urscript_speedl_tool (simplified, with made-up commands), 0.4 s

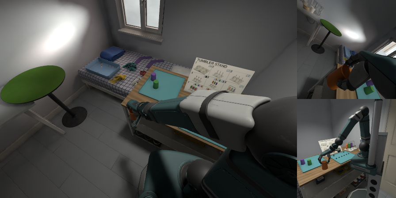R -92 562 333, -13 98 14, -61 -19 77, 43, tips 16 17 124, 24 76 125, 7 75 125. Base. Camera 765, 0 79 61, 100 0 0

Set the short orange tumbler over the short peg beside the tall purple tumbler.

speedl(in_tool([-0.231, -0.016, -0.032, 0.00, -0.10, 0.52]), a=5)
rq_move(179)
set_thumb([0.000, 0.000, 0.000])
set_index([0.000, 0.000, 0.000])
set_middle([0.000, 0.000, 0.000])
set_base([0.000, 0.000, 0.000])
